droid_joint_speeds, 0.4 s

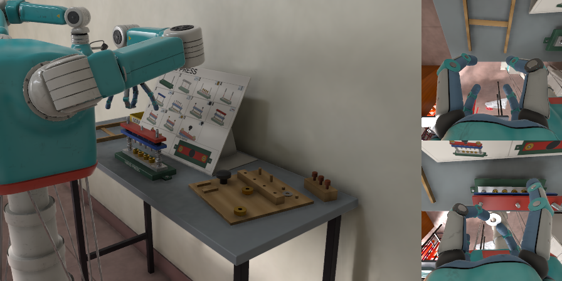R joints 101 16 -72 91 -82 90 51, 356 70 175, 0 0 -100, -71 -70 0, 20, tips 0 -13 111, 75 0 122, 0 20 110, -76 0 121. L joints 109 100 -96 129 -69 85 2, 334 368 219, 0 -1 -100, 70 -71 0, 67, tips 0 40 123, 40 0 123, 0 -40 123, -41 0 123. Torso joints 400. Base. Camera -266 -1102 506, 59 74 -32, 78 -62 -1

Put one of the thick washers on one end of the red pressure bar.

[0.04, -0.19, -0.03, -0.20, -0.03, -0.03, 0.01, 0.96, 0.000, 0.000, 0.000, 0.000, 0.000, 0.000, 0.000, 0.000, 0.000, 0.000, 0.000, 0.000, 0.00, -0.01, 0.00, 0.00, 0.00, -0.01, 0.00, 0.47, 0.000, 0.000, 0.000, 0.000, 0.000, 0.000, 0.000, 0.000, 0.000, 0.000, 0.000, 0.000, 0.000, 0.000, 0.000, 0.000]
